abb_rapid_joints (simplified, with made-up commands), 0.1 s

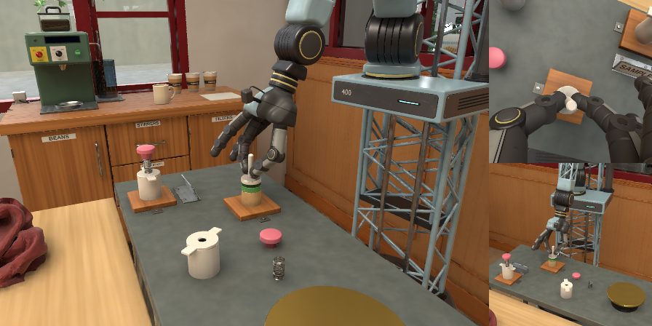R joints -23 26 -14 137 18 -6 77, 599 64 104, 41 -6 -91, 9 -99 11, 4, tips 0 -17 174, 30 95 177, 0 10 177, -30 95 177. Torso joints 552. Camera 1034 708 393, -51 -79 -34, -84 55 -2
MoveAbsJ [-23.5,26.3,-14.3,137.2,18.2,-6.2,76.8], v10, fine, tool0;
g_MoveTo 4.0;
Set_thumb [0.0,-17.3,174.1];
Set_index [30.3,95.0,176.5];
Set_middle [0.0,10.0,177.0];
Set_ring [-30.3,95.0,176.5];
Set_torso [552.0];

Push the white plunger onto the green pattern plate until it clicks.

MoveAbsJ [-22.8,27.1,-13.5,137.3,18.1,-7.1,77.0], v50, fine, tool0;
g_MoveTo 0.0;
Set_thumb [0.0,13.9,156.1];
Set_index [30.3,94.9,176.6];
Set_middle [0.0,-39.0,141.1];
Set_ring [-30.3,94.9,176.6];
